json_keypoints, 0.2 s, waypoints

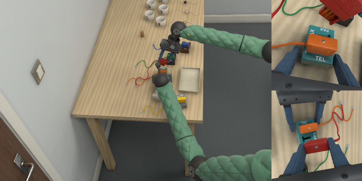R 1039 105 122, 9 46 -88, 47 76 44, 44. L 1010 143 25, 63 -43 -64, -56 -83 0, 66. Camera -72 800 1369, 61 -26 -75, -52 -84 -13
{"right": {"points": [1028.4, 49.8, 228.4, 1024.0, 80.8, 108.3, 1054.1, 129.2, 136.6]}, "left": {"points": [934.1, 194.0, 102.7, 985.8, 106.9, 25.2, 1034.2, 178.3, 25.3]}}

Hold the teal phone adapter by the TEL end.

{"right": {"points": [1029.2, 49.2, 227.9, 1027.0, 84.8, 110.2, 1052.7, 125.5, 134.4]}, "left": {"points": [933.8, 194.1, 102.0, 992.2, 115.8, 25.2, 1028.3, 169.0, 25.4]}}
